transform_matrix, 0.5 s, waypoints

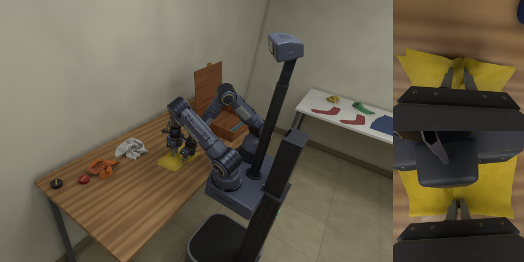R 403 56 16, 24 0 -97, 0 -100 0, 8. L 484 56 15, -6 0 -100, 0 -100 0, 25. Base. Camera -261 1013 1006, 44 -71 -55, -80 -59 11
right matrix: 0.970 0.003 0.243 0.403 0.004 -1.000 -0.001 0.056 0.243 0.002 -0.970 0.016; gripper: 0.008
left matrix: 0.998 0.000 -0.062 0.484 0.000 -1.000 0.001 0.056 -0.062 -0.001 -0.998 0.015; gripper: 0.025
base: 0.000 0.000 0.000

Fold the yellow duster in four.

right matrix: 0.971 0.005 0.240 0.402 0.006 -1.000 -0.004 0.056 0.240 0.005 -0.971 0.012; gripper: 0.004
left matrix: 0.998 0.001 -0.069 0.480 0.001 -1.000 0.002 0.057 -0.069 -0.002 -0.998 0.010; gripper: 0.006
